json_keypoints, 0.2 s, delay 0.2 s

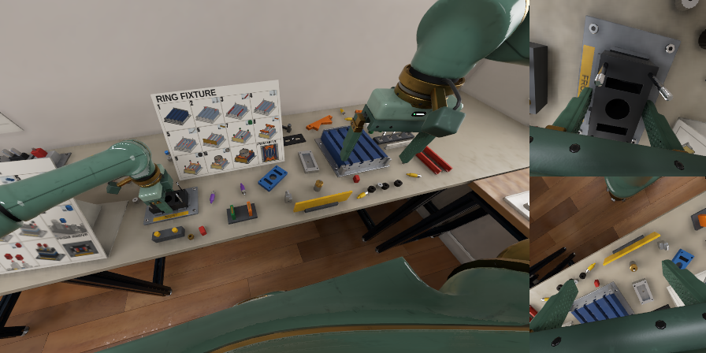R 311 -294 297, 0 0 -100, 29 96 0, 110. L 490 217 35, 0 0 -100, 100 -1 0, 65. Base. Camera 127 -19 550, 59 -15 -80, -25 -97 0
{"right": {"points": [311.6, -294.2, 417.3, 292.7, -356.2, 297.2, 330.0, -231.7, 297.4]}, "left": {"points": [489.6, 218.0, 155.3, 532.2, 217.2, 35.4, 447.5, 217.7, 35.2]}, "base": [0.0, 0.0, 0.000]}

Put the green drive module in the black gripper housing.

{"right": {"points": [311.8, -294.2, 417.2, 292.9, -356.3, 297.1, 330.3, -231.7, 297.2]}, "left": {"points": [490.3, 219.1, 178.0, 531.4, 217.6, 57.6, 446.7, 218.1, 58.4]}}
